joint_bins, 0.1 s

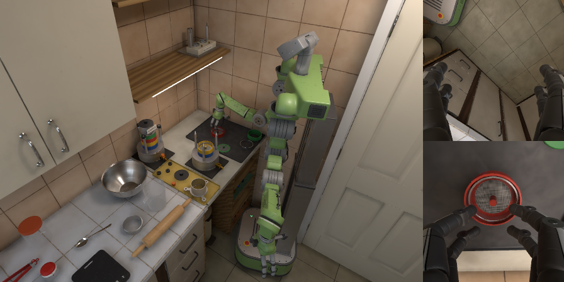R joints 18 -13 59 60 138 122 50, 504 -336 82, 13 -5 -99, 35 94 0, 44, tips 18 -31 146, 18 30 147, -18 29 146, -18 -29 146. L joints 90 -6 71 52 110 160 -44, 78 638 183, 0 0 -100, -45 89 0, 126, tips 18 74 147, 18 -74 147, -18 -74 147, -18 74 147. Torso joints 839. Base. Camera 146 1193 1221, 20 -75 -63, -97 -25 0

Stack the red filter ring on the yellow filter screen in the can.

128 134 128 118 123 136 123 155 128 124 128 128 133 128 128 133 128 128 123 128 128 128 128 128 128 128 128 255 128 128 128 128 128 128 128 128 128 128 128 128 128 128 128 128
